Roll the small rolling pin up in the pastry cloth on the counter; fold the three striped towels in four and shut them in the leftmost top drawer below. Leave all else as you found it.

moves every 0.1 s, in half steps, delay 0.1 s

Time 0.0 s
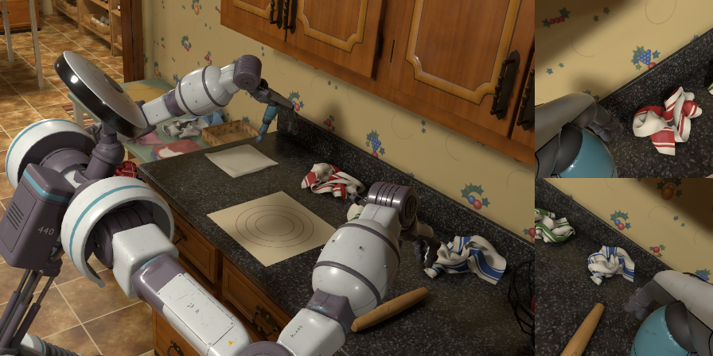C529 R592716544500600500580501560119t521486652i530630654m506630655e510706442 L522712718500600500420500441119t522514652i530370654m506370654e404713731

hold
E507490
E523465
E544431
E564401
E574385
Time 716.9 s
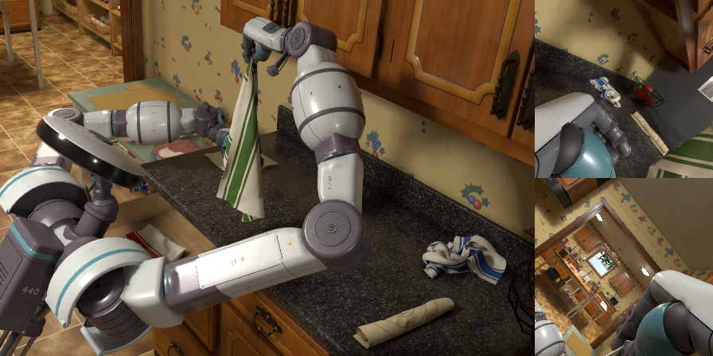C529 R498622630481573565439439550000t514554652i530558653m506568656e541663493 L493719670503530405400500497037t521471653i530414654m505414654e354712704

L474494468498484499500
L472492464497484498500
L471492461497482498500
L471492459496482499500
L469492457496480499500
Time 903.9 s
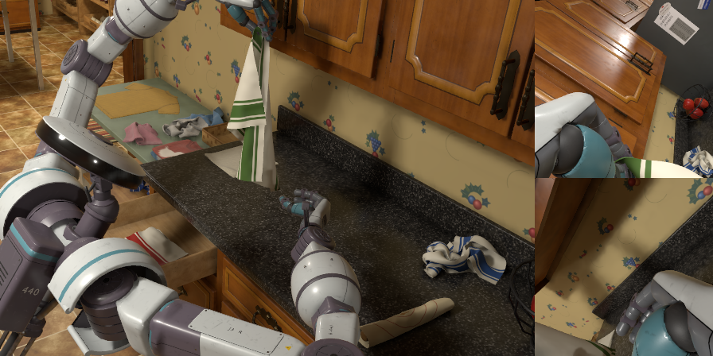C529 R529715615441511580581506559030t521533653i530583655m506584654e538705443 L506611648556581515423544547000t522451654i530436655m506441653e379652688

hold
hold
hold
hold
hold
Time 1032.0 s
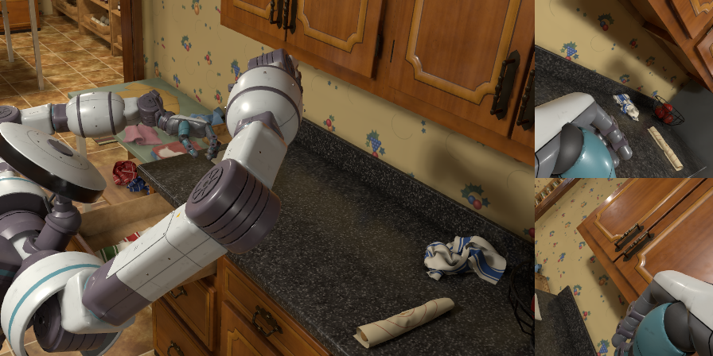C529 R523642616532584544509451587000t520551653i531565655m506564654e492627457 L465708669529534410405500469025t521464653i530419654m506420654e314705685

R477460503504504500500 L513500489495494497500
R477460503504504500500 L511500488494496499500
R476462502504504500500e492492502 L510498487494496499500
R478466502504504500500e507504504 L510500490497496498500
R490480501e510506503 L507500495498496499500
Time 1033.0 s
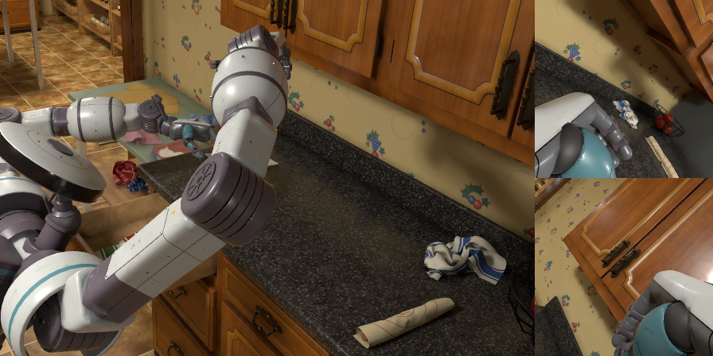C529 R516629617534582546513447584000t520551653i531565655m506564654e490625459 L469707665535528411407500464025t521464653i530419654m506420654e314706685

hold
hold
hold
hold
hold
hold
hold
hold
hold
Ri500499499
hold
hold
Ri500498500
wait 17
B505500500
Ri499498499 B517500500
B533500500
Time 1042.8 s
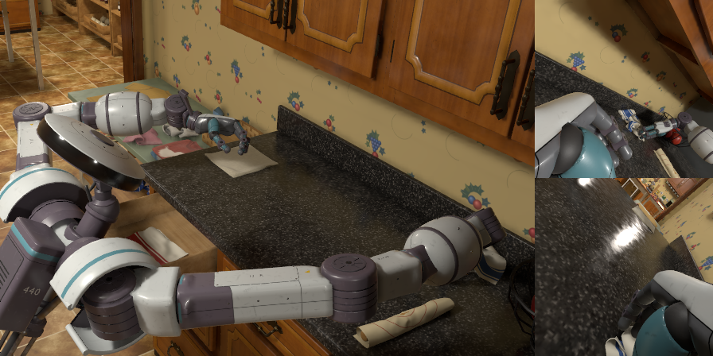C529 R631756598517597518441495581050t522523653i530593655m506593655e553701504 L488707679535528411407500464025t521464653i530419654m506420654e332706699

hold
hold
R502504501
R502510501
R502514501
R502516501
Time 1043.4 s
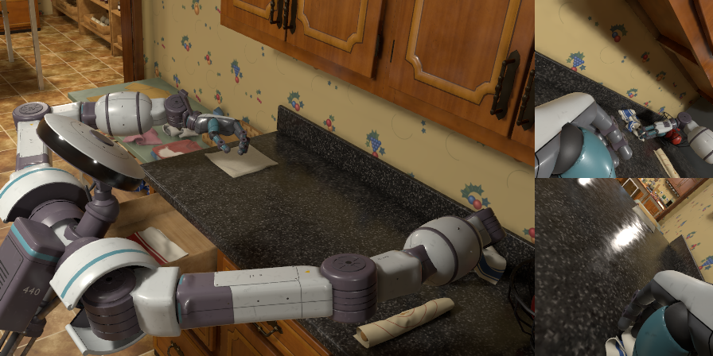C529 R632756598517597518441495581050t522523653i530593655m506593655e553701504 L487707679535528411407500464025t521464653i530419654m506420654e332706699

R502514501
R499512502
hold
R502508501
hold
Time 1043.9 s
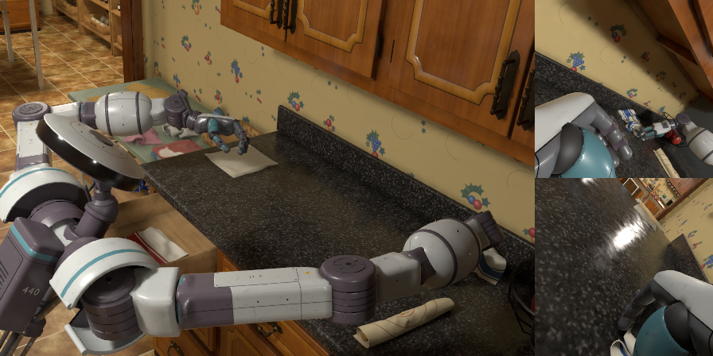C529 R631758598517597518441495581051t521522653i530593655m506593655e553702504 L487707679535528411407500464025t521464653i530419654m506420654e332706699

R502508501
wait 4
Rt500503500i500496500m500496500
Rt500505500i500495500m500495500
Ri500495500m500495500
Ri500495500m500495500
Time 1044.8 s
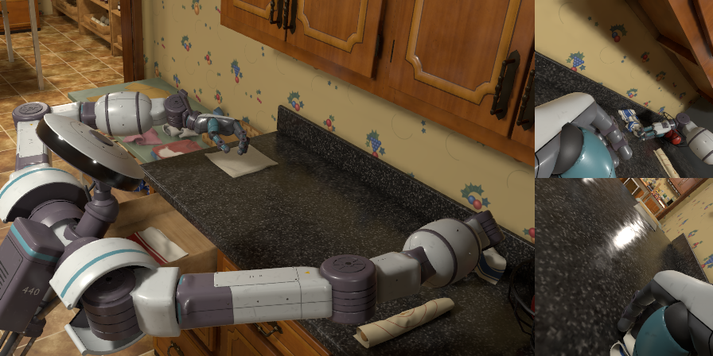C529 R632758598518597518441496581047t521523653i530590655m506590655e553702504 L487707679535528411407500464025t521464653i530419654m506420654e332706699

Rt501504500i500495500m500495500
Rt501504500i500495500m500495500
Rt501505500i500495500m500495500
Rt501505500i500495500m500495500
R502510501t501506500i500495500m500495500
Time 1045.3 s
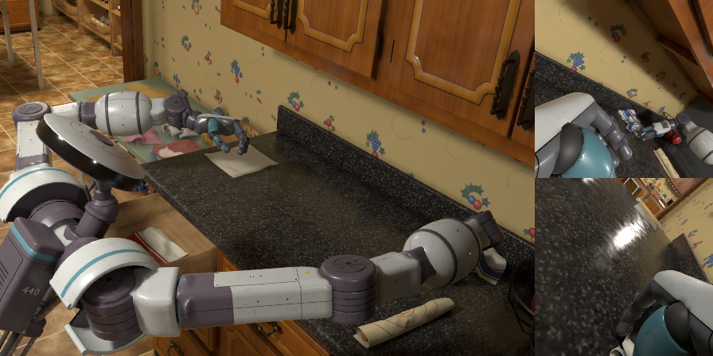C529 R632758598518597518441496581037t520526653i530582655m506583655e553702504 L487707679535528411407500464025t521464653i530419654m506420654e332706699

Rt501506500i500495500m500495500
R500508500t501506500i500495500m500495500
Rt501507500i500494500m500494500
R500510500t501507500i500494500m500494500
Rt501506500i500493500m500494500
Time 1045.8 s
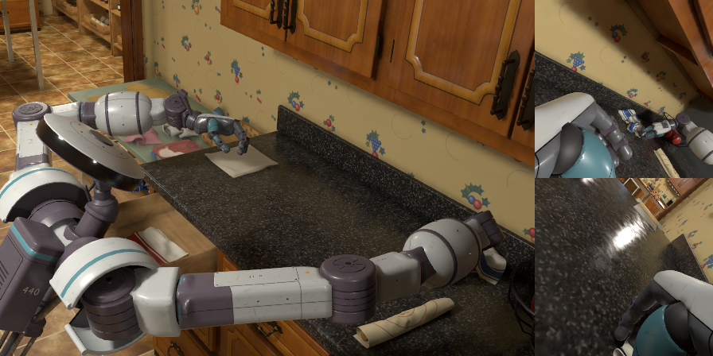C529 R632758598517597518441495581025t520531653i530576655m506577655e553702504 L487707679535528411407500464025t521464653i530419654m506420654e332706699

R503510499499500502500t501506500i500493500m500494500
R504510498t500506499i500492499m500494499
Rt500506500i500491499m500494500
Rt500506500i500491499m500494500
Rt500506500i500493499m500494500
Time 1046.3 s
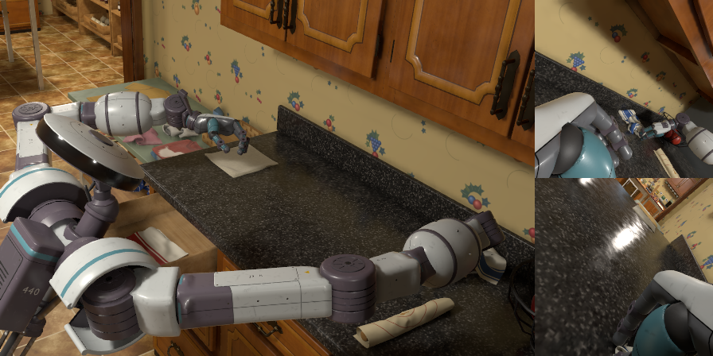C529 R631758599516597519441494581007t521540653i530568656m506568655e553702505 L487707679535528411407500464025t521464653i530419654m506420654e332706699

Rt500508499m500493498
R503508499t501514496i499490496m501493496
Rt503527491i499483493m501489494
Rt505536484i498477489m502486492
R500508500t505535485
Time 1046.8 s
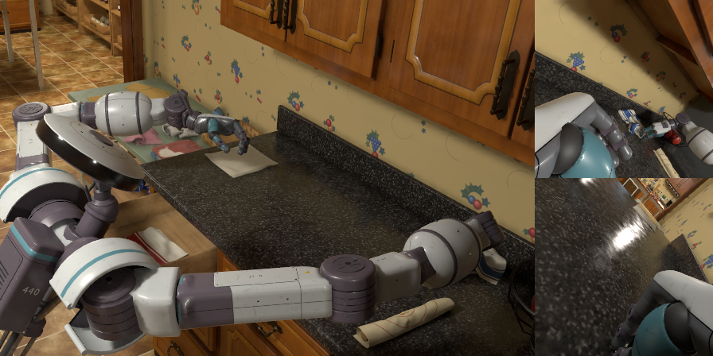C529 R632758598517597518441495581000t521543654i530561654m505564655e553702505 L487707679535528411407500464025t521464653i530419654m506420654e332706699

Ri497482491
hold
R502508501t505532486
hold
hold
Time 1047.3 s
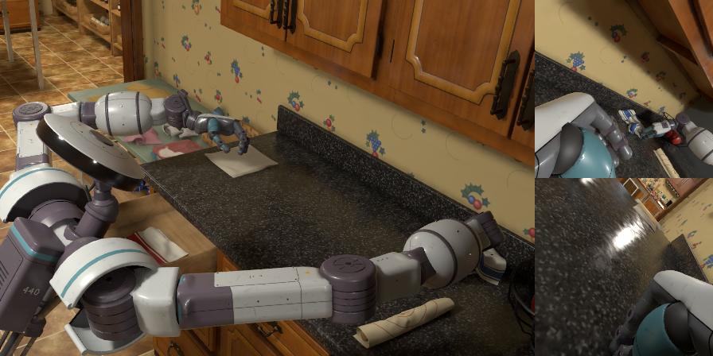C529 R632759598517597518441495581000t520546653i530556652m506565655e553702505 L487707679535528411407500464025t521464653i530419654m506420654e332706699

hold
R498502499
R497494498
R495486497
R492478498t505529488i498485493m501487494
R490474497t504523491i498489495m500489495
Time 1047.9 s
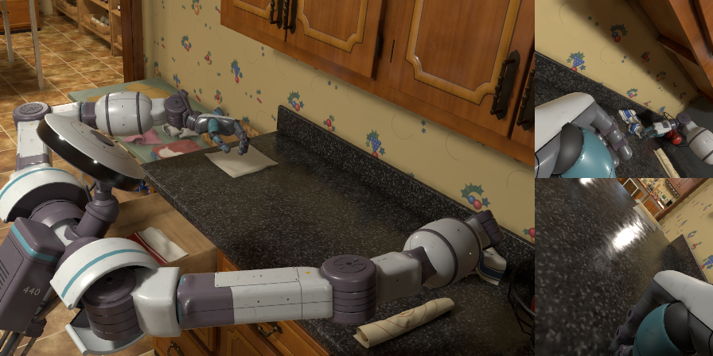C529 R631757598517597518441495581000t520547653i530556653m506565655e553701504 L488707679535528411407500464025t521464653i530419654m506420654e332706699

R490474497t503516495i499494497m500491496
R491474495t504515495m500492496
R493476496
R493478496
R494482499
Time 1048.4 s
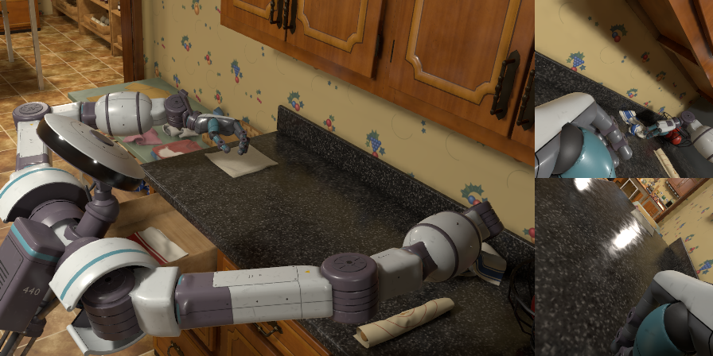C529 R629751597517597518441495581000t518545653i530555652m506564656e552698500 L487707679535528411407500464025t521464653i530419654m506420654e332706699

R496490500
hold
hold
hold
hold
R497490501
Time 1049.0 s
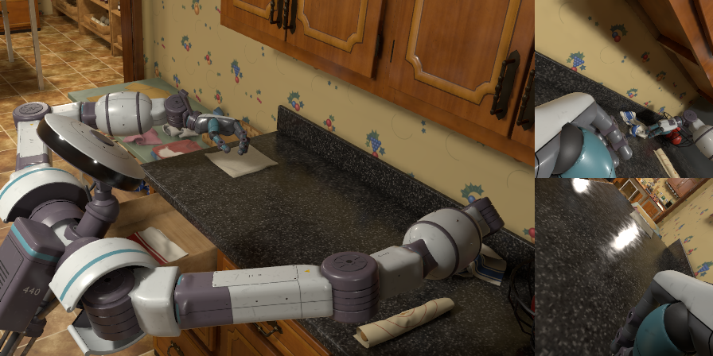C529 R628748597516597518441495581000t518545653i530554652m506564655e552697499 L487707679535528411407500464025t521464653i530419654m506420654e332706699

R492478502
R487470502
R486470501
R485468503
R484466505
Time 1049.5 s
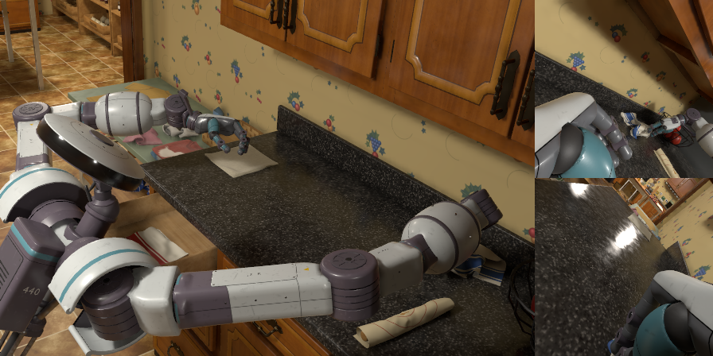C529 R626743598517597518441495581000t518545653i530554652m506564655e552694498 L487707679535528411407500464025t521464653i530419654m506420654e332706699

R482466504
R479464504
R476464505502502501500
R474466506503504502500
R472464505503504502500
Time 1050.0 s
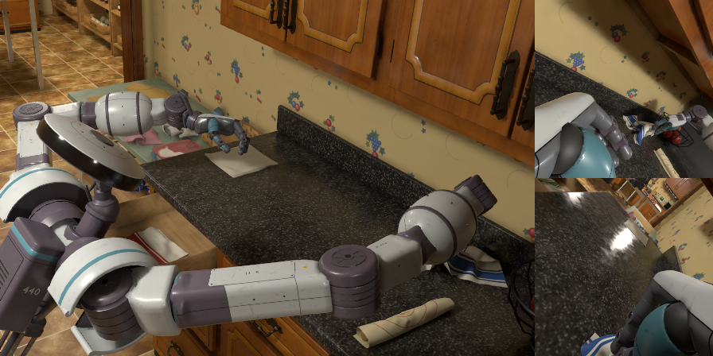C529 R620734599517597518442494581000t518545653i530554652m506564656e551689494 L487707679535528411407500464025t521464653i530419654m506420654e332706699

R472464505503506502500
R471464507503506502500
R468466507502506504500
R467468506502506504500
R467468506503506502500
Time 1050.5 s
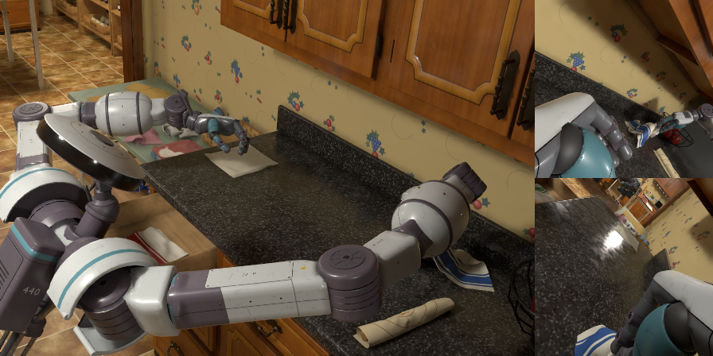C529 R612725601516597520447492584000t518545653i530554652m506564656e549685488 L487707679535528411407500464025t521464653i530419654m506420654e332706699

R466468508503506502500
R466468508503506502500
R466470508
R466474508503504502500
R467476509503506502500
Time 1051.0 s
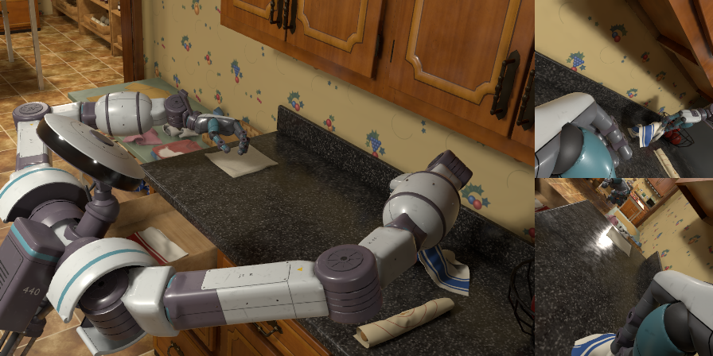C529 R603717603516596521451489586000t518545653i530554652m506564656e547681482 L487707679535528411407500464025t521464653i530419654m506420654e332706699

R468480507
R468482507502504501500
R470482508503504502500
R473484508503504502500
R476486505
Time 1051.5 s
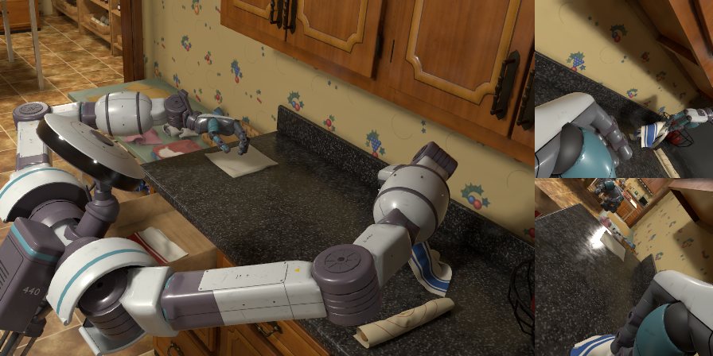C529 R595712605515596523455486588000t518545653i530554652m506564656e546678477 L487707679535528411407500464025t521464653i530419654m506420654e332706699

R485492503
hold
hold
hold
R500500500500502500500
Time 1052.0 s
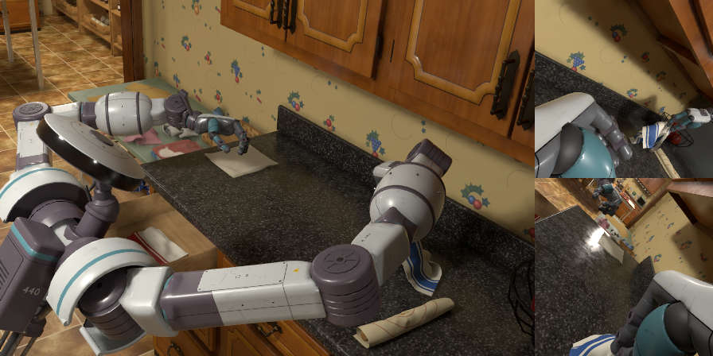C529 R593710606515596523456486588000t518545653i530554652m506564656e545677476 L487707679535528411407500464025t521464653i530419654m506420654e332706699

hold
hold
hold
hold
hold
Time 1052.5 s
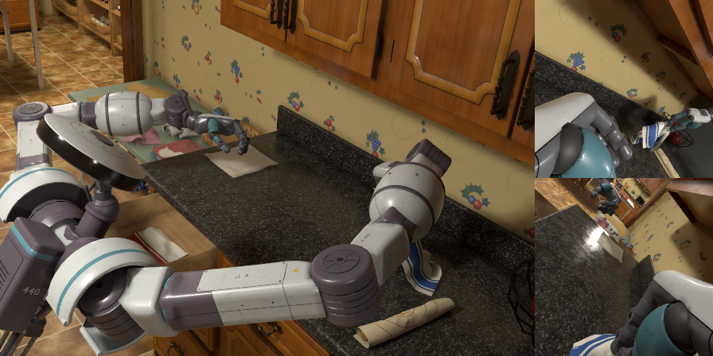C529 R593710606516596523456486589000t518545653i530554652m506564656e545677476 L487707679535528411407500464025t521464653i530419654m506420654e332706699

hold
hold
hold
hold
hold
hold
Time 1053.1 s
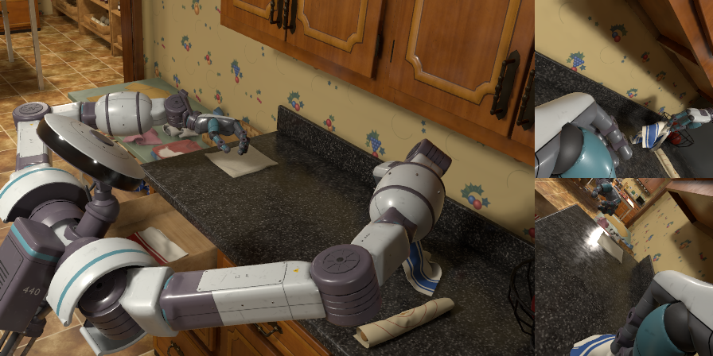C529 R593710606516596523456486589000t518545653i530554652m506564656e545677476 L487707679535528411407500464025t521464653i530419654m506420654e332706699

hold
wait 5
R494492503
R486484504
R479478504
R476478505502500501500 L499498497500502500500
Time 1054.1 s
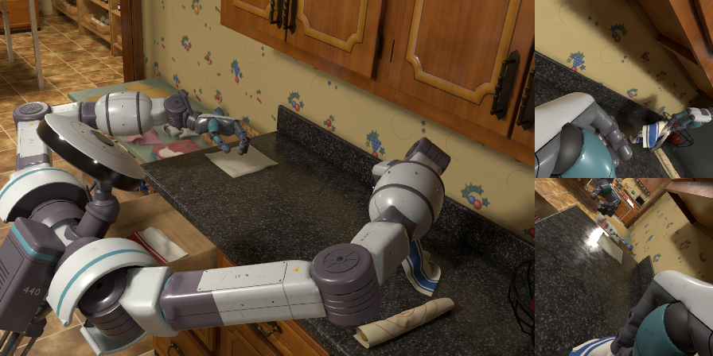C529 R592709606516596523456486589000t518545653i530554652m506564656e545676476 L488707679535528411407500464025t521464653i530419654m506420654e332706699

R476476505
R476476505
R475476507502500501500
R473474508 L498500499500502500500
R471472507502500501500 L499500497
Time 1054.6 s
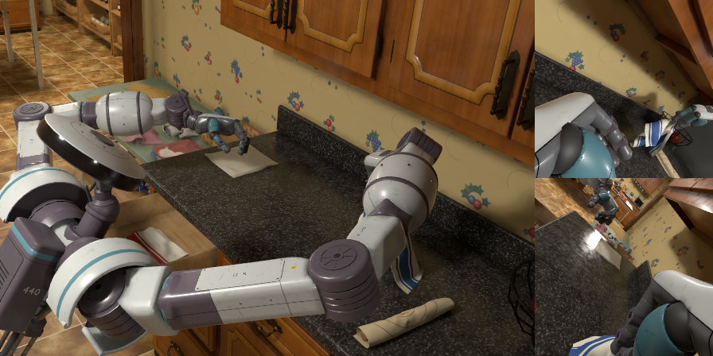C529 R586703607515596524456485589000t518545653i530554652m506564656e543673474 L488707678534528410407500465025t521464653i530419654m506420654e333706699

R469472506502500501500
R468474507 L501498498500502500500
R468472507502500501500
R467470509503498502500 L501498498
R466470508
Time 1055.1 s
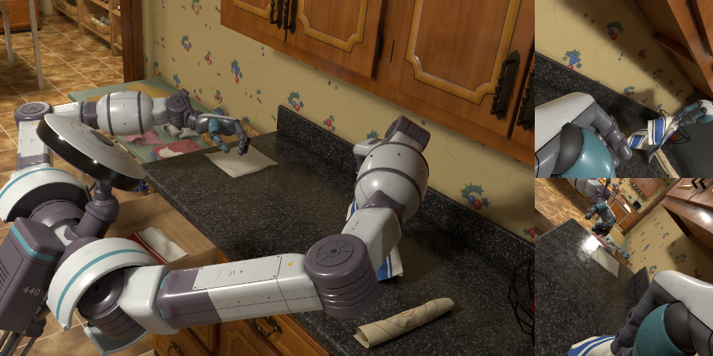C529 R578696609515596525457483589000t518545653i530554652m506564656e542670473 L487707678532528410406500466025t521464653i530419654m506420654e333706699

R465470510502500501500 L499498497500502500500
R463468509502500501500
R463468509 L498500499500502500500
R462470511502500501500 L501500498
R462470511503500502500 L501498498500502500500
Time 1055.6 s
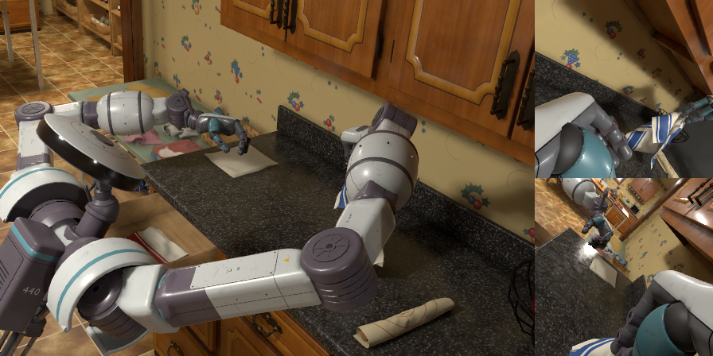C529 R568688612513595527456481588000t518545653i530554652m506564656e540666473 L487706677531528409405500467025t521464653i530419654m506420654e334706700

R460470510 L499498497
R460472510 L499498497500502500500
R459470511502500501500
R459470511
R460472510502500501500 L501500498498502499500
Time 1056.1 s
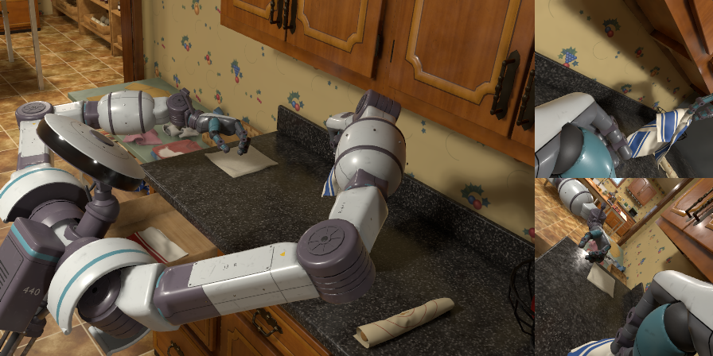C529 R558680615513595529457479588000t518545653i530554652m506564656e538662473 L487706677530528409405500469025t521464653i530419654m506420654e334706700

R460472510 L499498497
R460472510502500501500 L499498497
R459474511
R459474511502500501500 L501498498
R462474511 L501498498500502500500
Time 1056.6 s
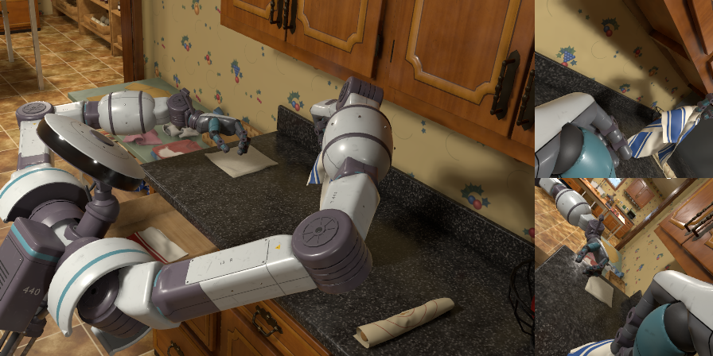C529 R548673617512595530457478588000t518545653i530554652m506564656e536657474 L487706676529527408405500470025t521464653i530419654m506420654e334706700

R462476511
R462476511 L501500498
R462478511502500501500 L499500497
R463478509
R466480508 L499498497498502499500
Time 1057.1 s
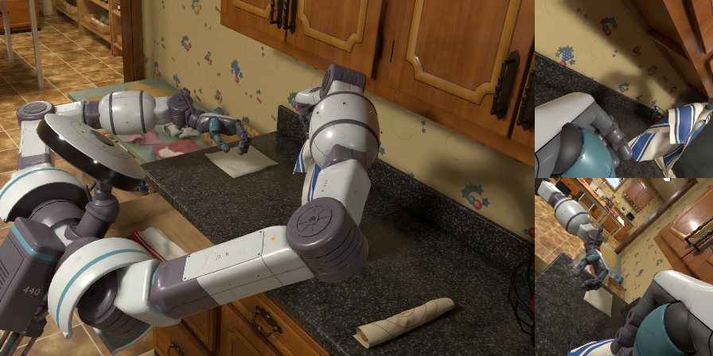C529 R538667620512595530457477587000t518545653i530554652m506564656e533652475 L487706676528527408404500470025t521464653i530419654m506420654e335706700

R467480509
R467482509502500501500
R467484509
R470484508 L501498498
R473484508 L499498497
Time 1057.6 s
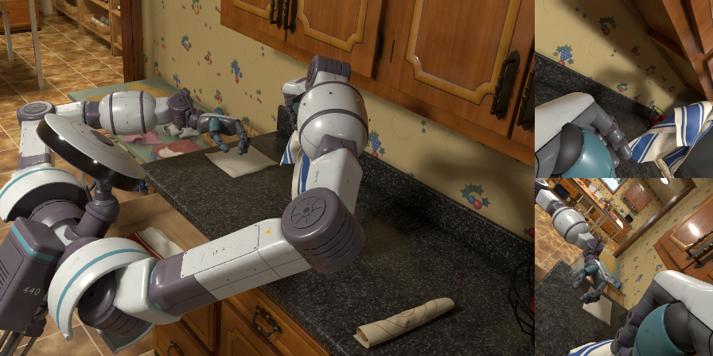C529 R529662622511594531457476587000t518545653i530554652m506564656e531648477 L487705676528526408404500471025t521464653i530419654m506420654e335706700

R473484508 L499498497499502502500
R473486508
R476488505
R486494504
hold
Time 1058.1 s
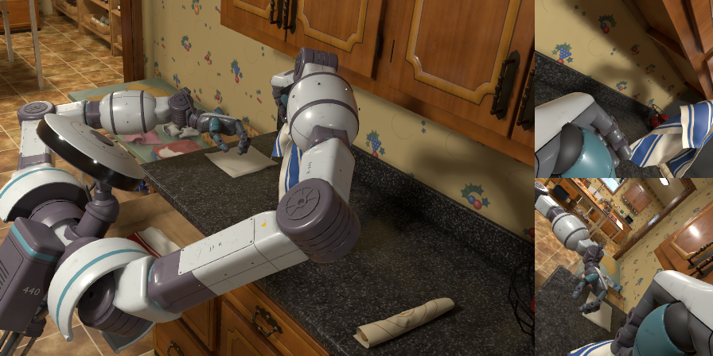C529 R522658624511594531457476587000t518545653i530554652m506564656e529645478 L487705675527526407404500472025t521464653i530419654m506420654e336706700

R500500500
hold
hold
hold
hold
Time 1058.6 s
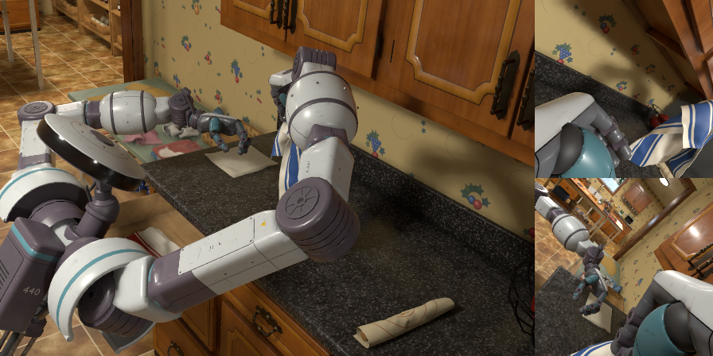C529 R522658625511594531457476587000t518545653i530554652m506564656e529644478 L487705675527526407404500472025t521464653i530419654m506420654e336706700

hold
hold
hold
hold
hold
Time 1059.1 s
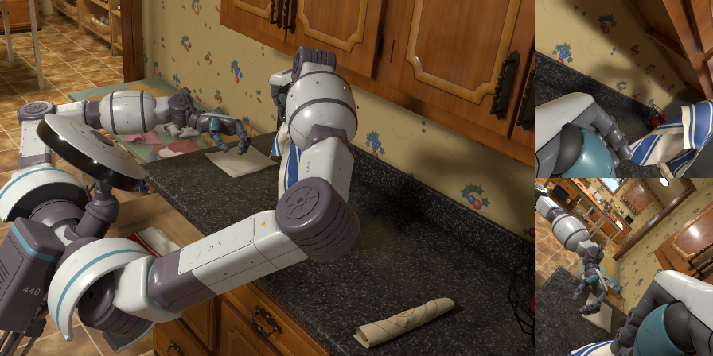C529 R522658625511594531457476587000t518545653i530554652m506564656e529644478 L487705675527526407404500472025t521464653i530419654m506420654e336706700

hold
hold
hold
hold
hold
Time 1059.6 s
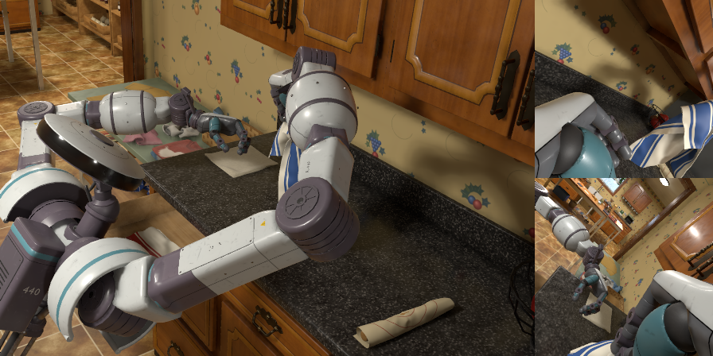C529 R522658625511594531457476587000t518545653i530554652m506564656e529644478 L487705675527526407404500472025t521464653i530419654m506420654e336706700

hold
hold
hold
hold
hold
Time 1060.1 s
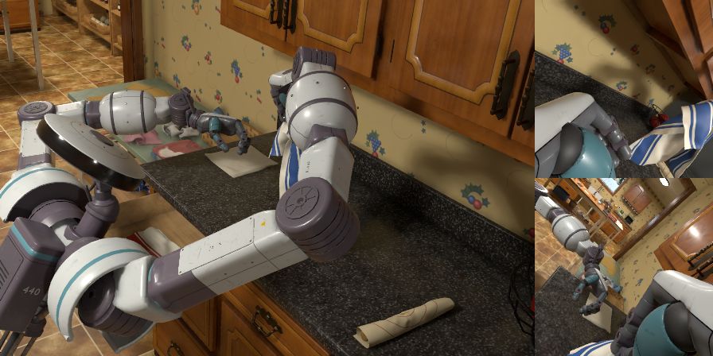C529 R522658625511594531457476587000t518545653i530554652m506564656e529644478 L487705675527526407404500472025t521464653i530419654m506420654e336706700

hold
hold
hold
hold
hold
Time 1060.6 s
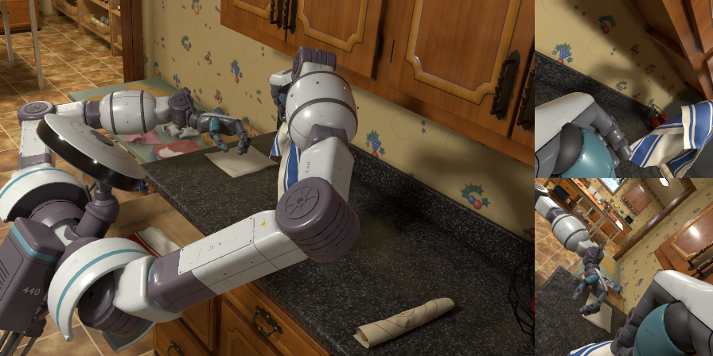C529 R522658625511594531457476587000t518545653i530554652m506564656e529644478 L487705675527526407404500472025t521464653i530419654m506420654e336706700

hold
hold
hold
hold
hold
hold
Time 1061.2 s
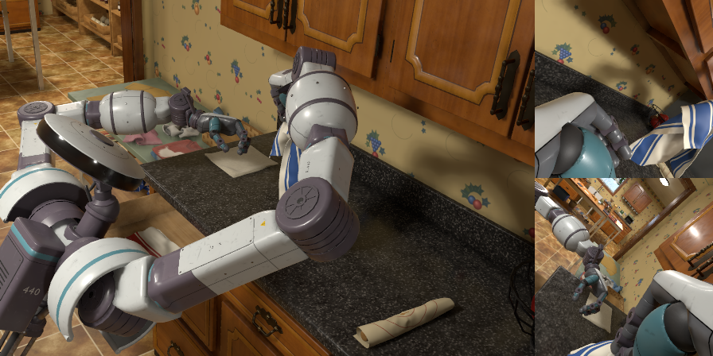C529 R522658625511594531457476587000t518545653i530554652m506564656e529644478 L487705675527526407404500472025t521464653i530419654m506420654e336706700

hold
hold
hold
hold
hold
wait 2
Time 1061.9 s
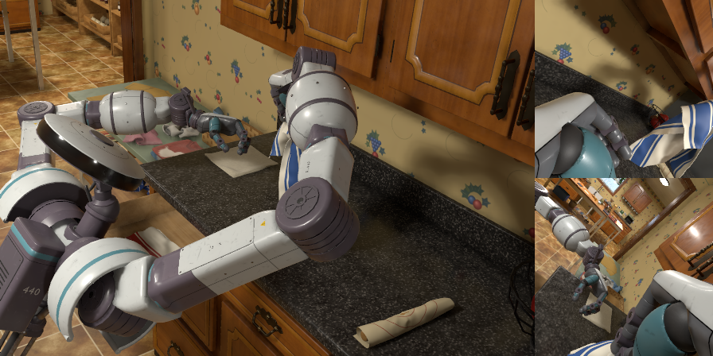C529 R522658625511594531457476587000t518545653i530554652m506564656e529644478 L487705675527526407404500472025t521464653i530419654m506420654e336706700

hold
hold
hold
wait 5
R500492500 L506494497496502500500
R500486500 L512486491493502501500
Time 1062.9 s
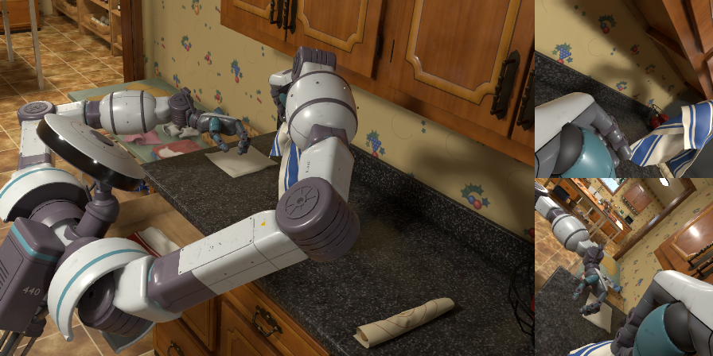C529 R522658625511594531457476587000t518545653i530554652m506564656e529644478 L487705675527526407404500472025t521464653i530419654m506420654e336706700

R500480500e498496503 L518482489490504501500e522504506
R500480500e498496503 L519480488489504503500e526512508
R500478500e496494502 L521480487486504504500e529518510
R500480500e495494504 L522478485486504504500e530518508
R500478500e495494504 L522476485485506503500e532520509
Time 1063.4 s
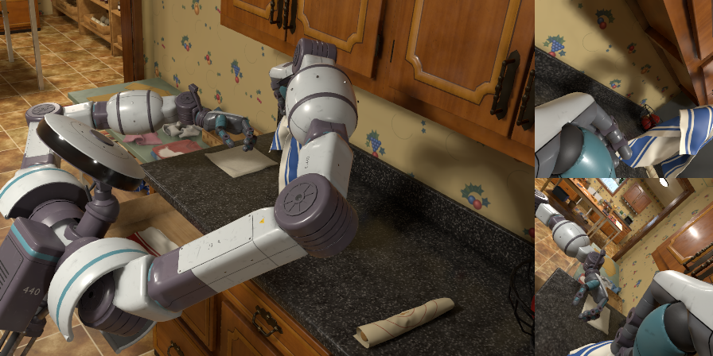C529 R522653624511594531457476587000t518545653i530554652m506564656e528643479 L492699672523517404403495476025t521464653i530419654m506420654e341707702

R500476500e495492504 L522474482485506503500e535522508
R500476500e495492504 L525474480483506502500e535522508
R500478500e495492504 L525474480483506502500e536522506
R500478500e495492504 L526474478484506505500e537522507
R500476500e494492506 L524472477484504505500e536520506
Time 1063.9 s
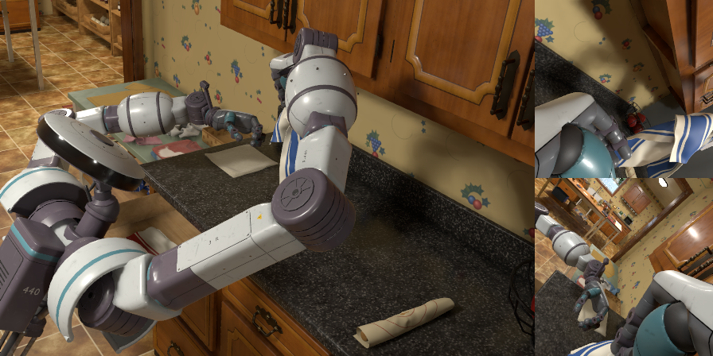C529 R522647624511594531457476587000t518545653i530554652m506564656e527641481 L497692667517504402402490482025t521464653i530419654m506420654e350713704

R500478500e494494506 L524474474484504505500e534516505
R500478500e495494504 L524474474486504504500e532512504
R500478500e495492504 L524472474486504504500e533508503
R498480499 L524474474486504504500e533508503
R500482500 L523474476486504504500e529508502
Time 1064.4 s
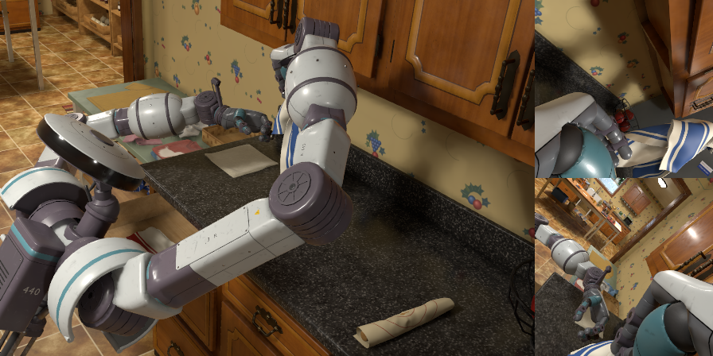C529 R522642625511594531457476587000t518545653i530554652m506564656e526639483 L503685661514493401402484488025t521464653i530419654m506420654e359716705

R500484500 L523474476488502505500e531508502
R500486500 L522478478488502505500e527508501
R500486500 L520480477488504505500e530508501
R500488500 L517482478489504503500e530508501
R500488500 L516480479491502504500e521506500
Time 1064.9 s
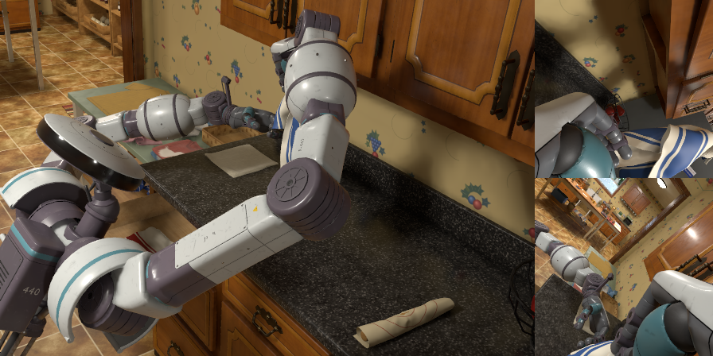C529 R522637624511594531457476587000t518545653i530554652m506564656e525638484 L509678654510482402403478494025t521464653i530419654m506420654e367718705

R500492500 L514484483491502504500e521504500
R500492500 L513484485492502502500e516504500
R500494500 L508492491e512504500
hold
hold
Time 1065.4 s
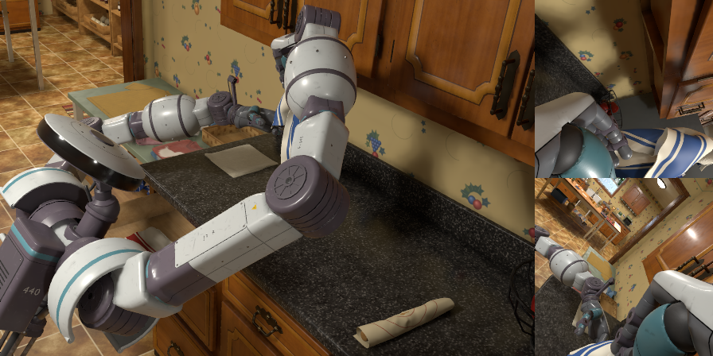C529 R522635624511594531457476587000t518545653i530554652m506564656e524637485 L512675651509477403403476497025t521464653i530419654m506420654e372719705

hold
E501499
E506484
E515458
E524432
E527422
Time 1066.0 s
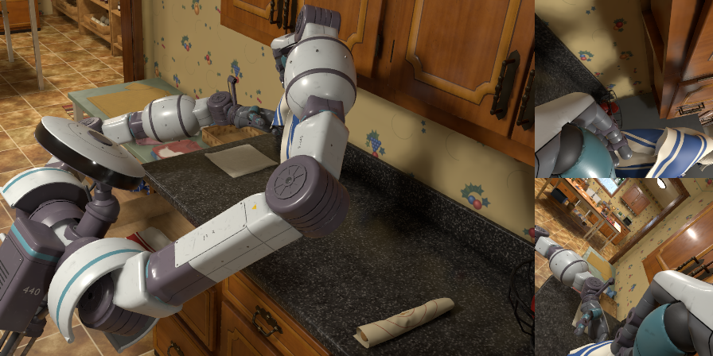C529 R522635624511594531457476587000t518545653i530554652m506564656e524637485 L512675651509477403403476496025t521464653i530419654m506420654e372719705

E522437
hold
hold
hold
hold
